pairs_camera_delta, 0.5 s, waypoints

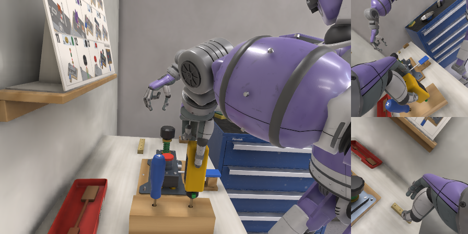R -74 -40 882, -9 96 27, -97 -2 -26, 39, tips 15 20 124, 24 74 125, 6 74 125, -10 40 66. L 47 84 478, -9 96 26, 0 26 -97, 36, tips 16 -20 124, 25 -71 126, 6 -70 125, -10 -43 56. Base. Camera 403, 9 -96 -26

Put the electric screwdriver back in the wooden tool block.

R: position x=+0 y=+1 z=-1 grip=+1 thumb thumb_x=+0 thumb_y=+0 thumb_z=+0 index index_x=+0 index_y=+0 index_z=+0 middle middle_x=+0 middle_y=+0 middle_z=-1 ring ring_x=+0 ring_y=+0 ring_z=+0 | L: position x=+0 y=+3 z=+1 grip=+7 thumb thumb_x=+0 thumb_y=+4 thumb_z=+0 index index_x=+0 index_y=-3 index_z=+0 middle middle_x=+0 middle_y=-3 middle_z=+0 ring ring_x=+0 ring_y=+0 ring_z=+0 | base forward=+0 left=+0 turn_left=+0.0
